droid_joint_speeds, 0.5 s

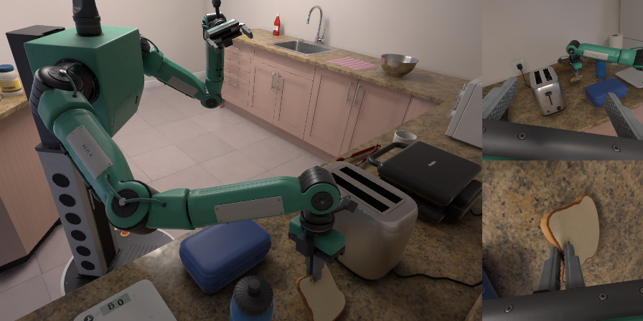R joints 62 39 -37 59 -134 98 -42, 748 -510 84, 12 -12 -99, 69 -70 17, 7. L joints 48 26 -8 134 -104 74 -14, 489 94 430, 45 -89 -11, -85 -38 -37, 110. Torso joints 696. Camera 601 -971 648, -5 84 -53, 99 9 5

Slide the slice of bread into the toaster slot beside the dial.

[0.44, -0.20, -0.07, -0.79, 0.02, 0.07, -0.38, 0.93, 0.00, 0.00, 0.00, 0.00, 0.00, 0.00, 0.00, 0.00, -0.001]
